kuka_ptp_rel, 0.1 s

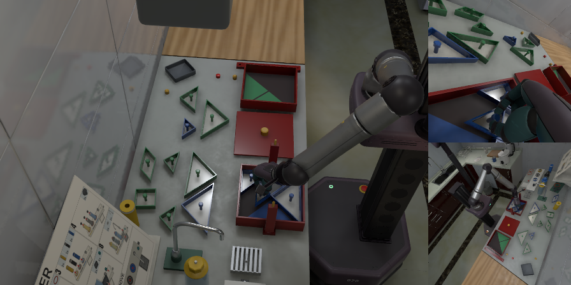R joints -78 61 -37 96 -6 40 111, 431 286 59, 0 0 -100, 64 -77 0, 3, tips 16 34 125, 17 59 125, 6 45 63, -10 43 56, -22 41 51. Torso joints 744. Base. Camera 488 1201 1363, 7 -64 -76, -99 -10 0

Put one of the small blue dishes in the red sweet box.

PTP_REL {A1 0.07, A2 0.50, A3 0.14, A4 -0.18, A5 0.12, A6 -0.25, A7 0.18}
GRIP(0.0)
